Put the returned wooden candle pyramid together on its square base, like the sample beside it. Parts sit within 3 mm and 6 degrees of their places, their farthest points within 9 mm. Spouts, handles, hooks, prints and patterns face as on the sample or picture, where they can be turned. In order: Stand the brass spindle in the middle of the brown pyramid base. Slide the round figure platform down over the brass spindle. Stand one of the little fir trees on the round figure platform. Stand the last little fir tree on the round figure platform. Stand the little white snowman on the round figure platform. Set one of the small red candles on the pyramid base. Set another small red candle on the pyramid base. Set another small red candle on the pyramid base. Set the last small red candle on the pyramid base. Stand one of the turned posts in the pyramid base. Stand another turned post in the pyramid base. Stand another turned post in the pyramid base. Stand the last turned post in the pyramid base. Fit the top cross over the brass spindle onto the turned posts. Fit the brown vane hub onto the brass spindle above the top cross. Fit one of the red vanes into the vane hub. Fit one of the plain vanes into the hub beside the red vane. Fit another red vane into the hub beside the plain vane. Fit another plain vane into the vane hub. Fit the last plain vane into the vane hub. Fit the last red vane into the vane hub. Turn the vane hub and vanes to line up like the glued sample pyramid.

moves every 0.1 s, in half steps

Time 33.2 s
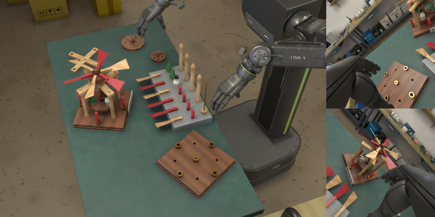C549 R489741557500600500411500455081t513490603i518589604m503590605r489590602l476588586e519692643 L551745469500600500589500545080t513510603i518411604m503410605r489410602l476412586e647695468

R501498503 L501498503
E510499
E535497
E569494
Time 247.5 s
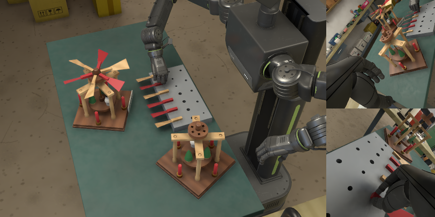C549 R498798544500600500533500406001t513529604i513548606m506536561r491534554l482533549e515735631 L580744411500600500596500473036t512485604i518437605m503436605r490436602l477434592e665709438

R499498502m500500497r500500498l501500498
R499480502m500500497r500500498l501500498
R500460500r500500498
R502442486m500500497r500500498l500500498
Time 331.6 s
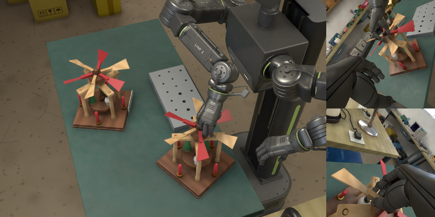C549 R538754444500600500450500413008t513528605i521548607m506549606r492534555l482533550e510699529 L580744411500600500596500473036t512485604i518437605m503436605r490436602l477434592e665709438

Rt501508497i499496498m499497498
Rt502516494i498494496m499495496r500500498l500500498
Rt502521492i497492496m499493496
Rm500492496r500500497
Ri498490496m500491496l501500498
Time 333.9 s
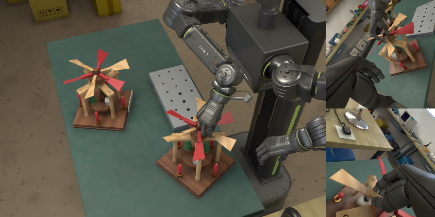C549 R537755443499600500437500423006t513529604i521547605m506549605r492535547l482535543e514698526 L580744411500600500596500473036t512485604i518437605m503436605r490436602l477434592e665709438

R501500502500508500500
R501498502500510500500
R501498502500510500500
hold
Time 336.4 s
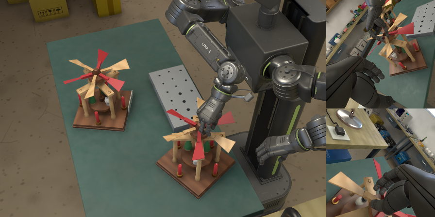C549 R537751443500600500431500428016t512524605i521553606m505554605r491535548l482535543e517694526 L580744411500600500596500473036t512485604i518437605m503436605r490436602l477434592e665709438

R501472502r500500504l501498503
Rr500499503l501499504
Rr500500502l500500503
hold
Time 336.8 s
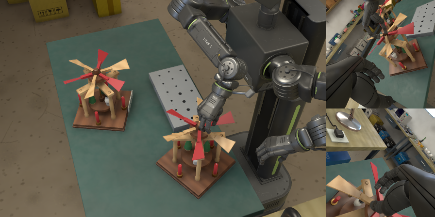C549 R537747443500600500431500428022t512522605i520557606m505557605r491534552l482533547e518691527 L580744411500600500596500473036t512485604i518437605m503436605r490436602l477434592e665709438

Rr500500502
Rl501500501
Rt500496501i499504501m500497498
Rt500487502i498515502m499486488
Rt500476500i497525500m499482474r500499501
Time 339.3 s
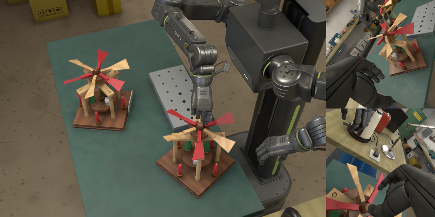C549 R532741447500600500504500400018t513517604i513558605m505537562r491533555l482532550e503700539 L580744411500600500596500473036t512485604i518437605m503436605r490436602l477434592e665709438

R489510512500456500500t500504500i500497500l501500500e485524509
R491514510500456500500t499500500i499504500m500500501e484536504
R494516509500456500500e488534499
R494518509500456500500e492526498
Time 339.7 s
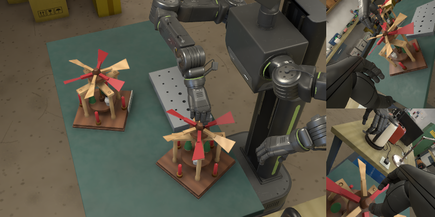C549 R530743448500600500530500405018t512518604i513561605m505536563r491533555l482532550e500706541 L580744411500600500596500473036t512485604i518437605m503436605r490436602l477434592e665709438

R496514507500464500500e495520497
R496510507500474500500e495522495
R498504506500484500500e497516495
hold
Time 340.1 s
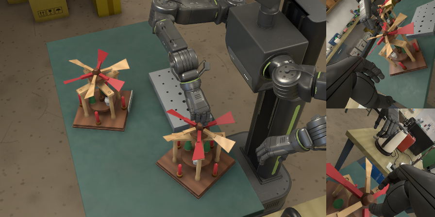C549 R529745449500600500545500410019t512518604i512561605m505536563r491533555l482532550e499709540 L580744411500600500596500473036t512485604i518437605m503436605r490436602l477434592e665709438

R501500502
hold
hold
R501512502
R501526502500502500500t500502500i500499500
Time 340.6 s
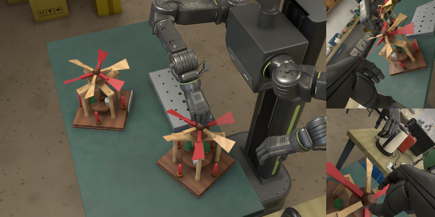C549 R529746449500600500545500411019t512518604i512561605m505536563r491533555l482532550e499709540 L580744411500600500596500473036t512485604i518437605m503436605r490436602l477434592e665709438

R501536502t500505500i500496500
R503534503
R503524505t500504500i500496500
Rt500503500i500496500
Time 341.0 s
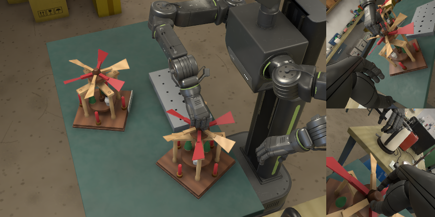C549 R530752449500600500544500410012t513523604i513557605m505536563r491533555l482532550e498712540 L580744411500600500596500473036t512485604i518437605m503436605r490436602l477434592e665709438

Rt500503500
R501498502t500503500i500496500
Rt500503500i500496500
Rt500504500
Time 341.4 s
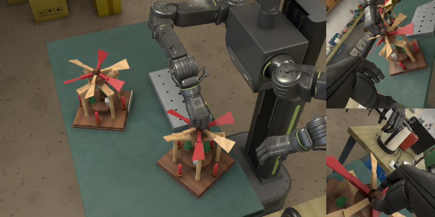C549 R530752449500600500544500410007t512526604i513554605m505536563r491533555l482532550e498712540 L580744411500600500596500473036t512485604i518437605m503436605r490436602l477434592e665709438

Rt500499500i500499500
R501498502498500499500t501504499i501496499m500500499
R497500503499500498500t501508497i501491497m500500497r500501498l500501498
R493500504497500495500t501513496i502489496r500500497l500500498
R491500504498500493500m500500497
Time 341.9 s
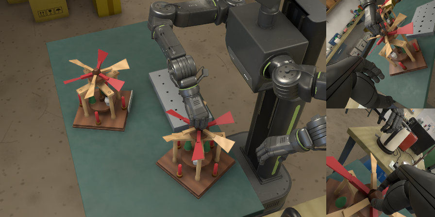C549 R529752449502600499544499410005t513527604i513552605m505537560r492534553l482533548e498713541 L580744411500600500596500473036t512485604i518437605m503436605r490436602l477434592e665709438

R491500504i502489497m500500497r500500498l501500498
R495500505499500496500r500500498
R497498503m500500497r500500498l501501498
Rr500500498l500500498
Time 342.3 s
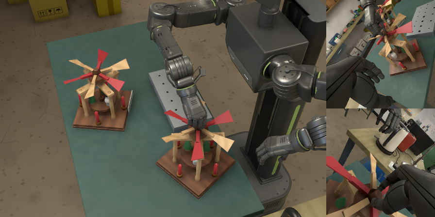C549 R528752449504600499544497410005t513527604i513553605m505537557r492533551l483533546e497715542 L580744411500600500596500473036t512485604i518437605m503436605r490436602l477434592e665709438

hold
Rm500500498r500500498l500500498
hold
R504498501
R506496500m500501498r500501499l500501499
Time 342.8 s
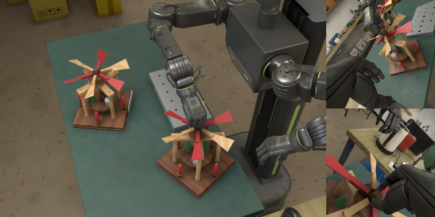C549 R528752449504600499544497410005t513527604i513552605m505537554r492533549l482533544e497715542 L580744411500600500596500473036t512485604i518437605m503436605r490436602l477434592e665709438

R506496500500492500500
R506496502500484500500e504504491
R503498503500472500500
R501498504500464500500r500501499l500501500e507512479
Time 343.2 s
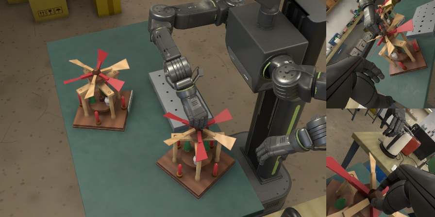C549 R529752449505600500554497416005t513527604i513552605m505538553r492534548l482534543e498716540 L580744411500600500596500473036t512485604i518437605m503436605r490436602l477434592e665709438

R501498502500458500500e512504478
R501498502498458499500e514494479
R501498502498466499500
R501496502500474500500r499501499
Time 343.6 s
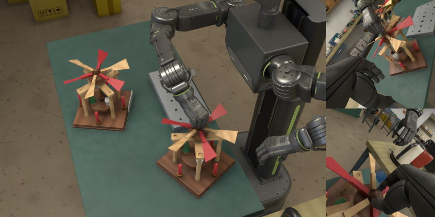C549 R529752449505600500572497430005t513527604i513552605m505538553r492535547l482535543e500716537 L580744411500600500596500473036t512485604i518437605m503436605r490436602l477434592e665709438

R501498502e507498487
R501500502
hold
hold
hold
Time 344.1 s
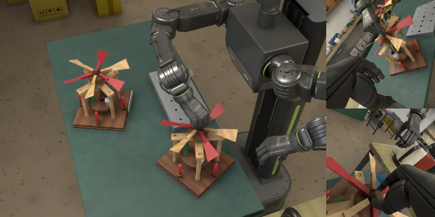C549 R529752449505600501574497433005t513527604i513552605m505538553r491536547l482535543e500716535 L580744411500600500596500473036t512485604i518437605m503436605r490436602l477434592e666709438

hold
R499498502498500499500
R499496504496500499500t502511497
R501496504496504499500
R501498504498508499500
R501498502498508501500
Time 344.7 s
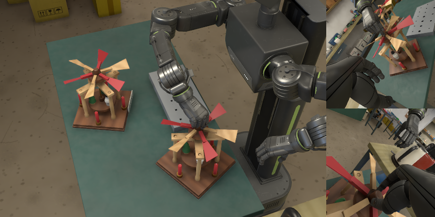C549 R528752449505600499573496432005t513527604i513552605m505538553r491536547l482535543e500716536 L580744411500600500596500473036t512485604i518437605m503436605r490436602l477434592e666709438

R501500502
hold
R501500502500500500500
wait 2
R501498502
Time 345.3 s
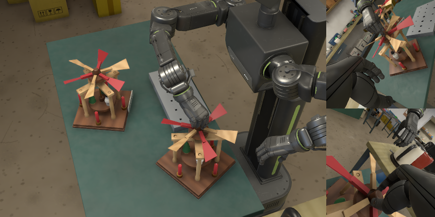C549 R529752448505600499572496431005t513527604i513552605m505538553r491536547l482535543e500716537 L580744411500600500596500473036t512485604i518437605m503436605r490436602l477434592e666709438

hold
R501496502500498500500
R501496502500494500500
hold
R501498504500494500500
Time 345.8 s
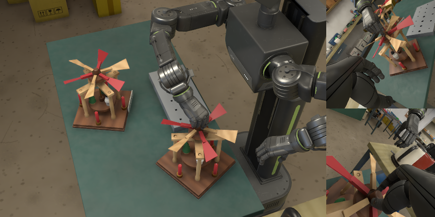C549 R528752448505600499574496432005t513527604i513552605m505538553r491536547l482535543e500716536 L580744411500600500596500473036t512485604i518437605m503436605r490436602l477434592e666709438

hold
R501500502
R501500502
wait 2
Rt501505498i501494498
R501498502t500499500i500499500
Ri500501500
R501494502t500499500i500502500
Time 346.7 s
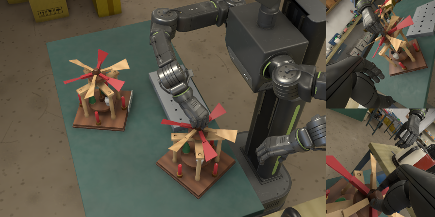C549 R528752449505600499575496433007t513526604i513553605m505538553r491536547l482535543e500717536 L580744411500600500596500473036t512485604i518437605m503436605r490436602l477434592e666709438

R501476504t500498500i500502500
R497456510t500501500i500499500e505468503
R489440534t500495500i500505500m500500501r500499501l500500501e495458528
R479434563t500489500i500511500m500499505l500500502e482460553
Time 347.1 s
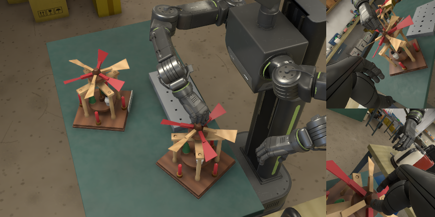C549 R528747449505600499575496434009t513525604i513554605m505538553r491536547l482535543e500712537 L580744411500600500596500473036t512485604i518437605m503436605r490436602l477434592e665709438

R472434590t500483500i500516500m500498506r500500504l500499503e471466579
R469440602t499481500i499518500m500499506r500499503l501498505e471474588
R472452590500498500500t499481500i499518500m500500505r500499506e478480577
R480466569t500481499i500518498l500499502
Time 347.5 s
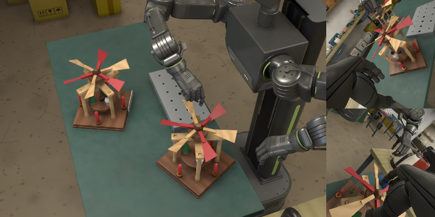C549 R523737463505600498574496433035t513507605i513573606m505536559r491534551l482534547e495707552 L580744411500600500596500473036t512485604i518437605m503436605r490436602l477434592e665709438

R489480541t500486499i500513498r500500504l500500501
Rl500500501
Rm500500501
hold
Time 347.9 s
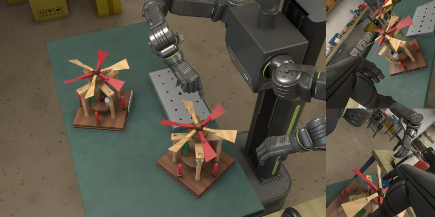C549 R521733470505600499575496434060t512490603i513589604m505536562r491534555l482533549e494707556 L580744411500600500596500473036t512485604i518437605m503436605r490436602l477434592e665709438

Rl501500501
hold
Rt514508502i501505498m500500505r500500501
Rt540532497i504515493m498509526r500498512l500499505
Rt550558483i507526483m497545542r498519539l497505524
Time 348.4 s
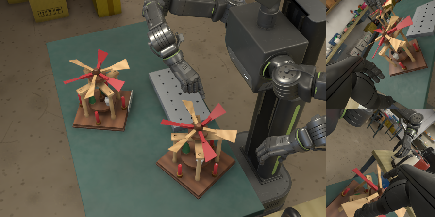C549 R521733470505600499575496434050t539506604i515598600m505539579r491532563l482532553e494707556 L580744411500600500596500473036t512485604i518437605m503436605r490436602l477434592e665709438

Rt533575466i508525481m498582524r493562541l489533537
Rt499570460i506516486m500583496r494588512l482564520
Rt482546473i503506494l486563498
Rt487518490i501502498m501511493r500525488l495536489
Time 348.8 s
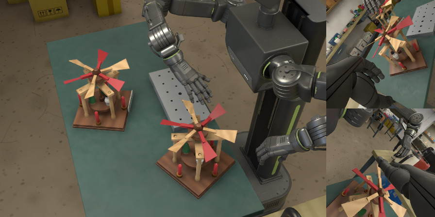C549 R521733470505600499575496434026t553584564i522619584m503626589r485617587l466595579e494707556 L580744411500600500596500473036t512485604i518437605m503436605r490436602l477434592e665709438

Rt496501501i498493507m500495504r501503497l500508495
Rt496489509i493468521m499464517r501479512l501494504
Rt489477511i492441523m500428501r503444509l505469511
Rt479467506i495433513m502423471r505423481l513442494
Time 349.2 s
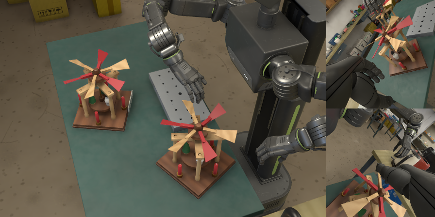C549 R521733470505600499575496434001t547575573i515590603m502588605r487593599l467588583e494707556 L580744411500600500596500473036t512485604i518437605m503436605r490436602l477434592e665709438

Rt473464496i499454502m503449461r505440460l514444471
Rt480474494i501476497m502483472r503473460l505466466
Rt488485495i500494499l504491476
Rt494494498i500498499m500499495r500500493l503500494
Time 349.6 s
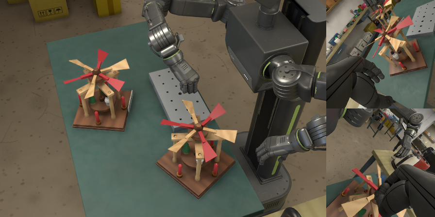C549 R521733470505600499575496434000t520540569i514544606m505537567r492533558l480532553e494707556 L580744411500600500596500473036t512485604i518437605m503436605r490436602l477434592e665709438

R501500502t497497498i500496499m500500495r500500497l501500496
R503510497497502495500t498498499
R505522489494506490500
R507540479488510482500
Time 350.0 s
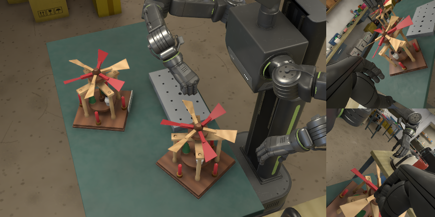C549 R522736469508600497573492433000t518537568i514540605m505537562r492533555l481532550e494708556 L580744411500600500596500473036t512485604i518437605m503436605r490436602l477434592e665709438

R509554473486512476500
R510562470482514473500e486566507
R510562470482514473500
R508550475485512479500
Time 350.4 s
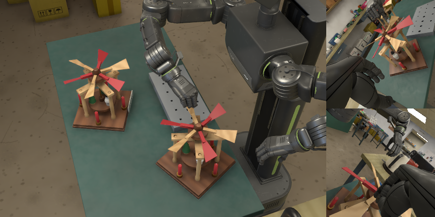C549 R524746463523596486565474429000t518537568i514540605m505537562r492533555l481532550e491719556 L580744411500600500596500473036t512485604i518437605m503436605r490436602l477434592e665709438

R509538482488510484500
R504520491
hold
hold
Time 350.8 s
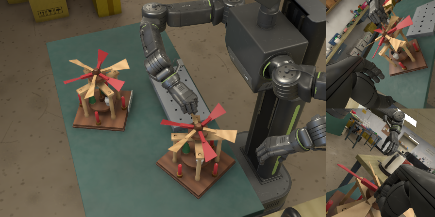C549 R524750460527594481561468428000t518537568i514540605m505537562r492533555l481532550e491725557 L580744411500600500596500473036t512485604i518437605m503436605r490436602l477434592e665709438

hold
R501508502
R501516502
R501520502
R501514502
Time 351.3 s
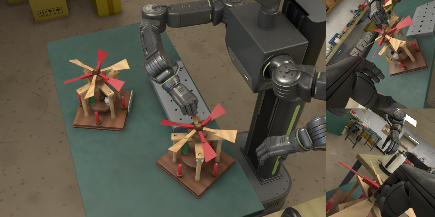C549 R524752460528594481561468428000t518537568i514540605m505537562r492533555l481532550e491727557 L580744411500600500596500473036t512485604i518437605m503436605r490436602l477434592e665709438

R501508502
hold
hold
Ri500501500
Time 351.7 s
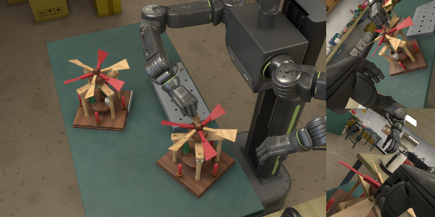C549 R524753460527594481561468428000t518537568i515540604m505537562r492533555l481532550e491727557 L580744411500600500596500473036t512485604i518437605m503436605r490436602l477434592e665709438

hold
R501498502
R501494502
R501488502
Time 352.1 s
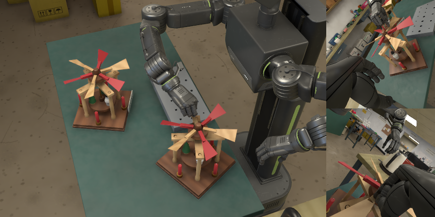C549 R524753460527594481561468428000t518537568i515538604m505537562r492533555l481532550e491727557 L580744411500600500596500473036t512485604i518437605m503436605r490436602l477434592e665709438

R503472497
R506458485i500502501
R516452455i500501501e516472446
R525458422e529470419
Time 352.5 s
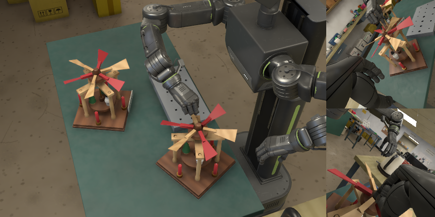C549 R526746456527594482561468428000t518537568i515539604m505537562r492533555l481532550e492724553 L580744411500600500596500473036t512485604i518437605m503436605r490436602l477434592e665709438

R530480400i500501500e539486397
R531506396e546502394
R526526416498500499500e541512416
R519534443
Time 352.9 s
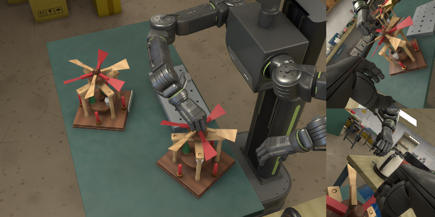C549 R530747438528594482562468428000t518537568i515540604m505537562r492533555l481532550e499723536 L580744411500600500596500473036t512485604i518437605m503436605r490436602l477434592e666709438

R511524472
hold
hold
hold
hold
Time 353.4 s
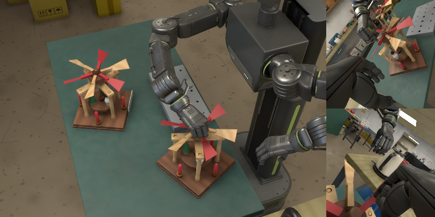C549 R531750436528594481561468428000t518537568i515540604m505537562r492533555l481532550e501725533 L580744411500600500596500473036t512485604i518437605m503436605r490436602l477434592e666708438

R501508502
R499516502
R499518502
R499514502
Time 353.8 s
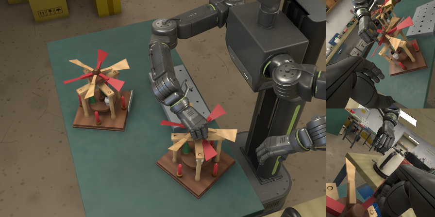C549 R531752436528594481561467428000t518537568i515540604m505537562r492533555l481532550e501726533 L580744411500600500596500473036t512485604i518437605m503436605r490436602l477434592e666708438

R501508502
Ri499503501
hold
hold
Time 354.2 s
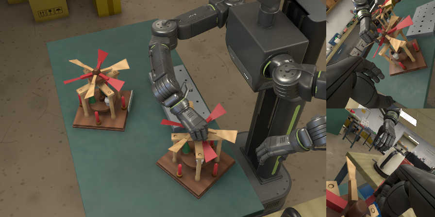C549 R531753436528594481561467428000t518537568i514542605m505537562r492533555l481532550e501727533 L580744411500600500596500473036t512485604i518437605m503436605r490436602l477434592e666708438

R501494502
R501486504
R499470510i501496499
R496458522
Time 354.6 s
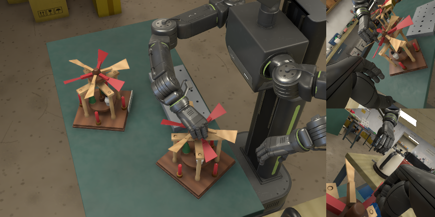C549 R531751436528594481561467428000t518537568i514543605m505537562r492533555l481532550e500726533 L580744411500600500596500473036t512485604i518437605m503436605r490436602l477434592e666708438

R489452551i500498499e477466541
R480458584e463462577
R475480605
R473508611
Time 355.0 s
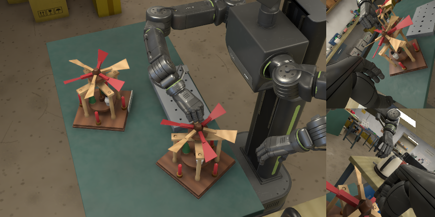C549 R528745447527594481561467428000t518537568i514540604m505537562r492533555l481532550e495720545 L580744411500600500596500473036t512485604i518437605m503436605r490436602l477434592e666709438

R479526590
R486534562
R493524533
R498512516
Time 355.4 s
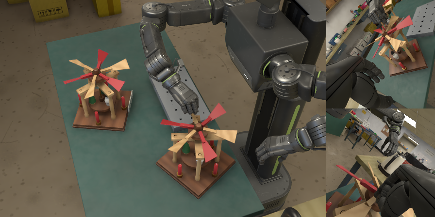C549 R525749460528594481561467428000t518537568i514541604m505537562r492533555l481532550e491724556 L580744411500600500596500473036t512485604i518437605m503436605r490436602l477434592e666709438

hold
hold
hold
R499508502
R499516502
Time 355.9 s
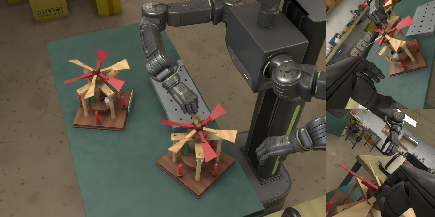C549 R525750460528594481561467428000t518537568i514541604m505537562r492533555l481532550e491725557 L580744411500600500596500473036t512485604i518437605m503436605r490436602l477434592e666709438

R499520502
R501516502
hold
Ri499503501
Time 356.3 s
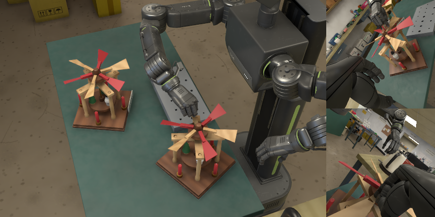C549 R524753460528594481561467428000t518537568i514540604m505537562r492533555l481532550e491726557 L580744411500600500596500473036t512485604i518437605m503436605r490436602l477434592e666709438

hold
hold
hold
R501494502
R501488502
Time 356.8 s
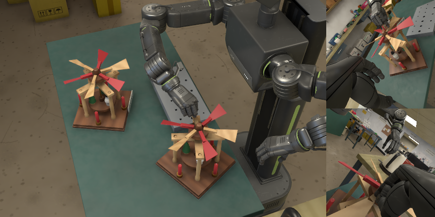C549 R524753460528594481561467428000t518537568i514543605m505537562r492533555l481532550e491726557 L580744411500600500596500473036t512485604i518437605m503436605r490436602l477434592e666709438

R502470501i500498500e502480494
R502456501e503468497
R503446497i500497499
R503448497
